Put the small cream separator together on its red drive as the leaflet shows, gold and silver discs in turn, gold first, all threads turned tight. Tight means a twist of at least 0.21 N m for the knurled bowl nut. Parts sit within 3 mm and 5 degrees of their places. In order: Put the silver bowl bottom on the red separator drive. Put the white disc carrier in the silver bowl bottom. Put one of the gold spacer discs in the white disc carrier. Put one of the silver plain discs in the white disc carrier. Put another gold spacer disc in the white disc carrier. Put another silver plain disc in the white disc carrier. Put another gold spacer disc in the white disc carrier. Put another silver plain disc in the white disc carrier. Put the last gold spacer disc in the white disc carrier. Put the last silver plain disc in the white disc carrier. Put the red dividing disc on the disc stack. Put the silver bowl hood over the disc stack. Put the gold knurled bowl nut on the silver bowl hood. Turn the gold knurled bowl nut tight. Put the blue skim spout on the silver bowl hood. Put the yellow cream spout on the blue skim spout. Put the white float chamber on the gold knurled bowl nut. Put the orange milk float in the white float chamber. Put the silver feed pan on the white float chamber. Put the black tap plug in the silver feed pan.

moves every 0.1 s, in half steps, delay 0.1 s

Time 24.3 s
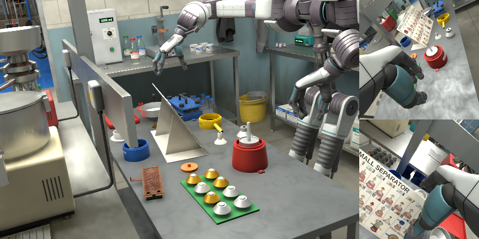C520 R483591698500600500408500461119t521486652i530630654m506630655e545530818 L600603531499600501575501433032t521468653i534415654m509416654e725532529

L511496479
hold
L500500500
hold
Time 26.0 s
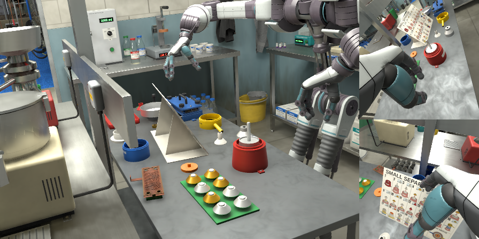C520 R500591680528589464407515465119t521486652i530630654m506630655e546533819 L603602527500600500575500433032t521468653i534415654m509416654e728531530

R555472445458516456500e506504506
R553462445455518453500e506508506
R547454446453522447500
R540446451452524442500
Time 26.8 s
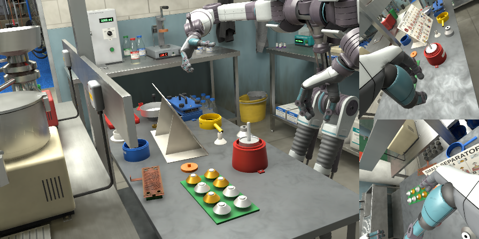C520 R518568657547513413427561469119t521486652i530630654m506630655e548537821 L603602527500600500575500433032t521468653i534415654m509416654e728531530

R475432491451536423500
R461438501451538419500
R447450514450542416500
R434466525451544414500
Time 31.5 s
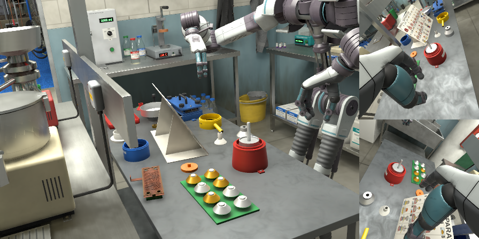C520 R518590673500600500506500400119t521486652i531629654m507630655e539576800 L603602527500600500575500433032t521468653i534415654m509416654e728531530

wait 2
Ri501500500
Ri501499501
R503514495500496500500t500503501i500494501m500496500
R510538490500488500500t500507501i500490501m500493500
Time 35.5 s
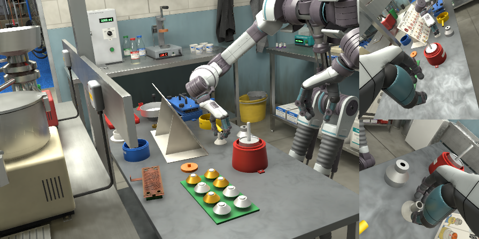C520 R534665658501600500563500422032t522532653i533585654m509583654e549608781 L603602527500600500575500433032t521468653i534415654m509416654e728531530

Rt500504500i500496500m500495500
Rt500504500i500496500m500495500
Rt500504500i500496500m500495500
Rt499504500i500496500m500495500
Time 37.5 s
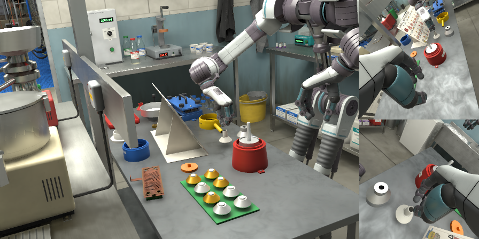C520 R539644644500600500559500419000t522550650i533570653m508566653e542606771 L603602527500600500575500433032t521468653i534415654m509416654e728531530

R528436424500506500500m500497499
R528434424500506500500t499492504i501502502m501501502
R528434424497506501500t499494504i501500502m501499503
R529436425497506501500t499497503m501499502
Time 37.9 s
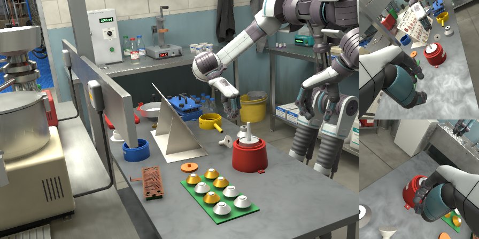C520 R545631628500600501556500417000t522552651i533569653m508565653e536606754 L603602527500600500575500433032t521468653i534415654m509416654e728531530

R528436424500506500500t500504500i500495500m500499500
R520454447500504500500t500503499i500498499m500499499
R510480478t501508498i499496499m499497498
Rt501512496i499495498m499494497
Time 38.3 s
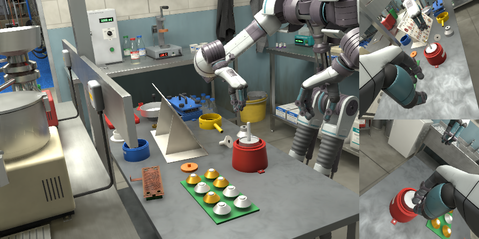C520 R550618614500600501553501415000t521550653i534567654m509565655e532603738 L603602527500600500575500433032t521468653i534415654m509416654e728531530

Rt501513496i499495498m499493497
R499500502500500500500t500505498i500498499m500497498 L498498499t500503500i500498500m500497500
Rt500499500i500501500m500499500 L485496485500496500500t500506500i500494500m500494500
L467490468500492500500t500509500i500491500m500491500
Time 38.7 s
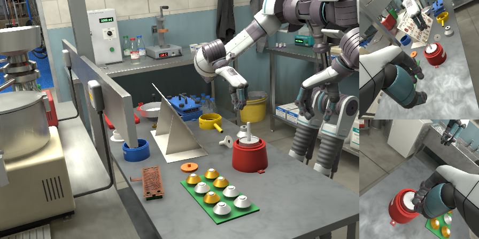C520 R551618614500600500552500415000t522553652i534565654m509563654e532603738 L603602527500600500575500433033t521469653i534415654m509415654e727531530

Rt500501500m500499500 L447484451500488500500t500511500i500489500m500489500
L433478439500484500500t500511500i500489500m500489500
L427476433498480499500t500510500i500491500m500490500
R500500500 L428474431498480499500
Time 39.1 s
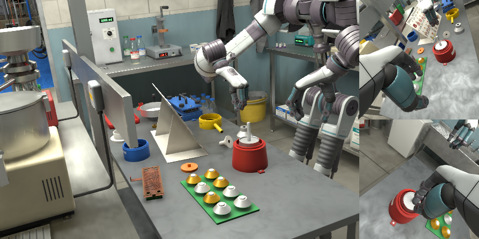C520 R551618613500600501552500415000t522551653i534566654m509564654e532603738 L593599518500600501580500440058t521481653i534403654m509403654e719532526

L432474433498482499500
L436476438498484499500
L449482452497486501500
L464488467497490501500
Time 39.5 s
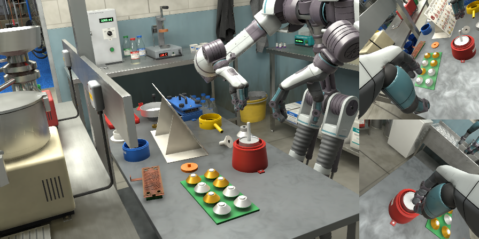C520 R551618613500600501552500415000t522551653i534566654m509564654e532603738 L579594504501600501587499451069t521487653i534397654m509397654e705534521

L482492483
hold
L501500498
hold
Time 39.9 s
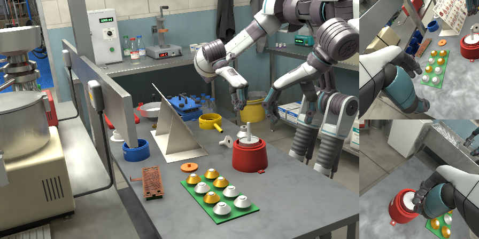C520 R551618613500600500552500415000t522551653i534566654m509564654e532603738 L574592500501600500589499455069t521487653i534397654m509397654e701535520

R498502504
R488512514500498500500
R478526529500496500500
R465542547500494500500
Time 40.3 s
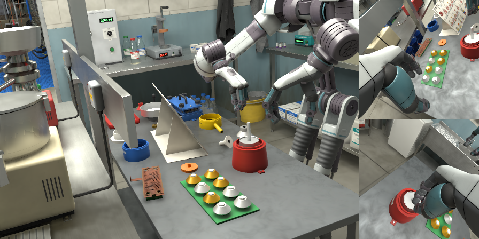C520 R550619614500600501553500415000t522551653i534566654m509564654e532603739 L574592499501600500589499455069t521487653i534397654m509397654e701535520

R456550560498492499500
R449556565498492499500
R449558565500490500500
R451556565500490500500 L500500500
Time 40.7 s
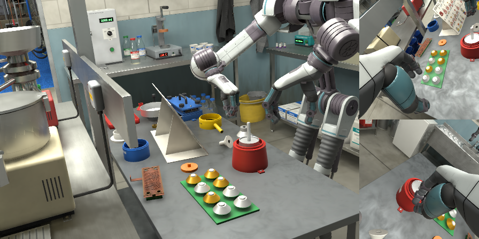C520 R541629626500600499557499418000t522551653i534566654m509564654e535605752 L574592500501600500589499455069t521487653i534397654m509397654e701535520

R455552558500492500500
R466540545501494498500
R476528532
R487512516502498501500
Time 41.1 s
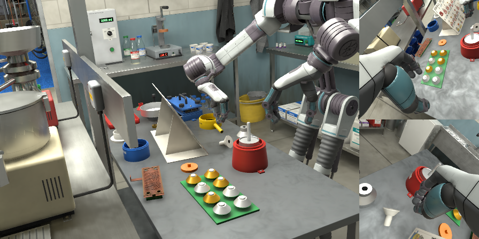C520 R532639638501600499562499422000t522551653i534566654m509564654e538605763 L574592500501600500589499455069t521487653i534397654m509397654e701535520

R495504504
hold
hold
hold
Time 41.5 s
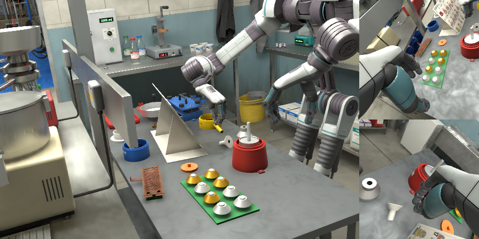C520 R531641640501600500563499422000t522551653i534566654m509564654e538604764 L574592500501600500589499455069t521487653i534397654m509397654e701535520

Rt500494501i501509503m500498498
Rt500478504i500525505m498487481
Rt498463504i494545503m497484460
Rt500454501i490548498m499493448
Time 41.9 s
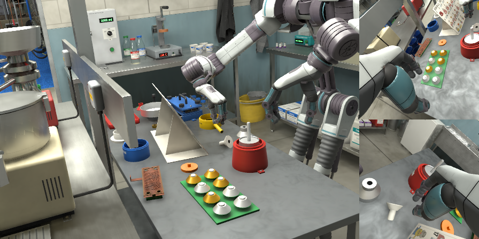C520 R531641640501600500563500422011t522538656i534584658m507554642e538604764 L574592500501600500589499455069t521487653i534397654m509397654e701535520

Rt501461497i492533495m501502464
Rt501471495i493519495
Rt500484496m502502496
Rm501502496
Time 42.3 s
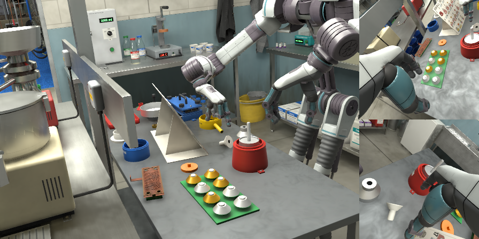C520 R531641640501600500563500422078t522491653i523627654m508552597e538604764 L574592500501600500589499455069t521487653i534397654m509397654e701535520

Rm500502496
R500502500500502500500t500503501i500498501
R499506502499508497500t500507501i500495501m500501499
R499510506499516493500t500510501i499492502
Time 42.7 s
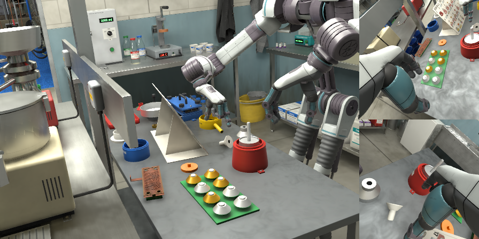C520 R531641640501600500562499421083t522488652i522628653m508554593e538605764 L574592500501600500589499455069t521487653i534397654m509397654e701535520

R498514508500524488500t499510500i499492500
R497518510500528487500t499510500i499494499
R499520511500530487500t500510500i500493499
R499520511500532487500t500511500i500493499
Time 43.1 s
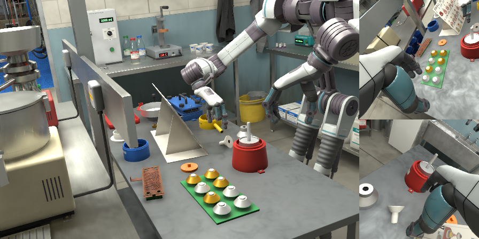C520 R530644642509600499547495412063t521501653i521615655m508555593e541607768 L574592500501600500589499455069t521487653i534397654m509397654e701535520

R499520511499534486500t500511500i500491500
R496520511499534486500t500511500i500490500
R498520512500532487500t500510500i500489500
R499520511500532487500t500510500i500489500
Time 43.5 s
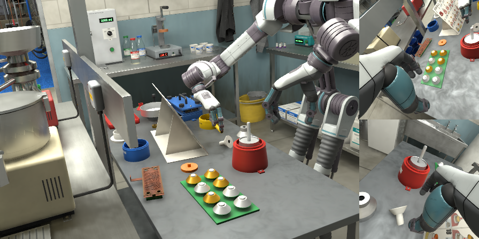C520 R530648644519598496523491403044t521515653i521604655m508555593e547610775 L574592500501600500589499455069t521487653i534397654m509397654e701535520

R499522511500532488500t500509500i500489500
R498520512500534488500t500499500i500498500
R499520511499534486500t501505499i501493499m500500498
R499520511499532486500t501500500i500497500m500500501
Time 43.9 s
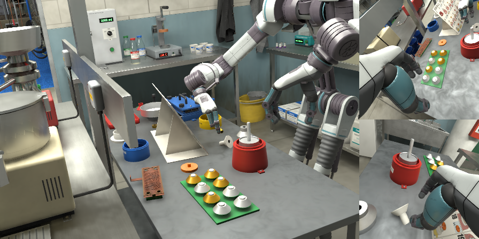C520 R530653646527596491499491400032t521522653i521594655m508555593e553612781 L574592500501600500589499455069t521487653i534397654m509397654e701535520

R498522512500532487500t500503500i500497500m500500501
R498522512500532487500t500503500i500497500m500500501
R500520513500532487500t500509499i501491499m500500496
R500520512500534487500t499500500i500499500m500500499
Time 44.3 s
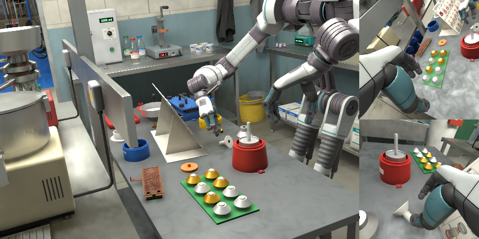C520 R530657648534593484474492404026t522526653i522589654m509554593e559614786 L574592500501600500589499455069t521487653i534397654m509397654e701535520

R500522512500534487500t500498500i500503500m500500501
R500522512500532487500
R499518511500530488500t500499500
R499518511500528488500
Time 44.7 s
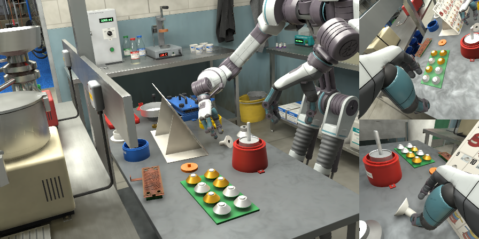C520 R530661650539589475452497413026t522526653i522590654m509554593e566617791 L574592500501600500589499455069t521487653i534397654m509397654e701535520

R500514509500522491500
R501510507501516494500
R499504502
hold
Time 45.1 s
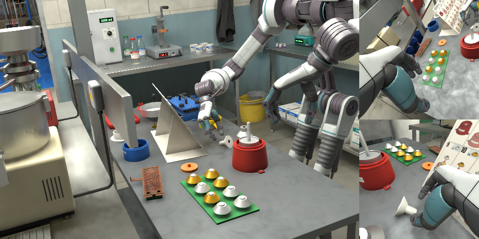C520 R530663652540586470439500421026t522526653i522590654m509554593e571619793 L574592500501600500589499455069t521487653i534397654m509397654e701535520

hold
R500502500
R504510497
R507518495
R510522494
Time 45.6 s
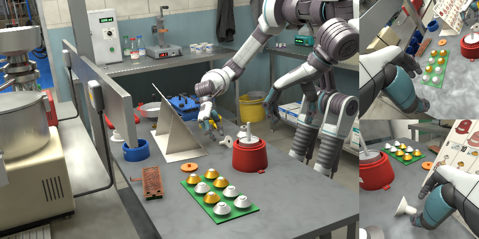C520 R531664652540587470439500421026t521526653i522590654m509554593e571619793 L574592500501600500589499455069t521487653i534397654m509397654e701535520

R510520494
R510520494
R508520493
R508520493501500503500
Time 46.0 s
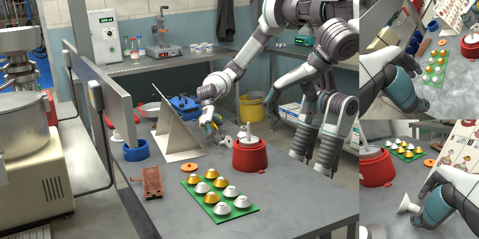C520 R533669650540587470439500421026t522526653i522590654m509554593e573621792 L574592500501600500589499455069t521487653i534397654m509397654e701535520

R507520495
R506512497
R503504499
hold
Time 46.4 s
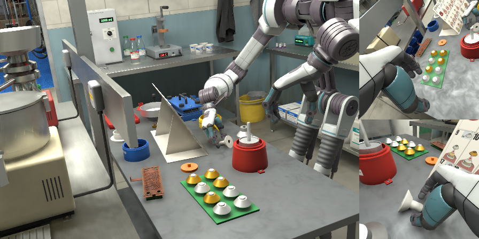C520 R534672649539587470439500421026t522526653i522590654m509554593e574622791 L574592500501600500589499455069t521487653i534397654m509397654e701535520

hold
Rt500503500i500498500
Rt500504500i500497500
Ri500497500
Rt499504500i500497500
Ri500497500
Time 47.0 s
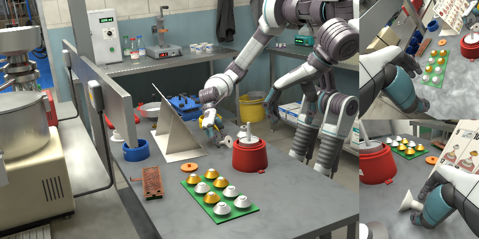C520 R534672649539587470439500421022t522529653i522588654m509554593e574622791 L574592500501600500589499455069t521487653i534397654m509397654e701535520

Rt499503500i500497500
Rt499504500i500497500
Ri500497500
Rt499504500i501497500
Rt499504500i501497500
Rt498504500i500497500
